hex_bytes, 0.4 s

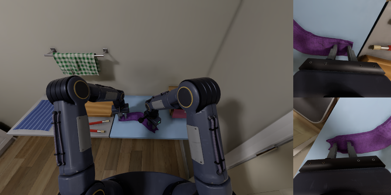R 35 687 405, 0 100 0, -67 0 74, 32. L -174 687 474, 0 100 0, -99 0 -16, 32. Base. Camera 1483, 0 71 70, 100 0 0

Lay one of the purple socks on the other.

7FF7C37B180080080078F7FE8437AA80980880077E800800800
